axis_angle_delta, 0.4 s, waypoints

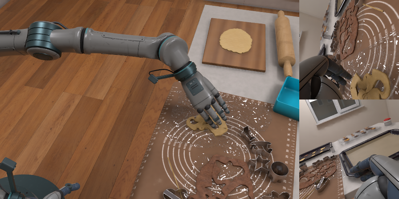R 538 -213 82, 61 61 -50, 72 -69 4, 93, tips 15 -10 122, 21 103 119, 4 105 123, -13 105 119, -28 101 98. L 805 116 41, 44 21 -87, -43 90 0, 65, tips 15 -7 125, 22 -88 123, 3 -87 127, -16 -87 124, -33 -85 106. Camera 712 -517 732, -8 70 -71, 99 11 -1

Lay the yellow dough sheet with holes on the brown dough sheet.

right position: 0.0 0.0 0.0
left position: 0.7 3.6 1.4; rotation: 0.19 -0.83 -0.52 10.2; gripper: 9.3; thumb: 0.0 1.8 -0.4; index: 0.0 -1.6 -0.4; middle: 0.1 -1.8 -0.4; ring: 0.3 -1.8 -0.4; little: 0.4 -1.7 -0.8
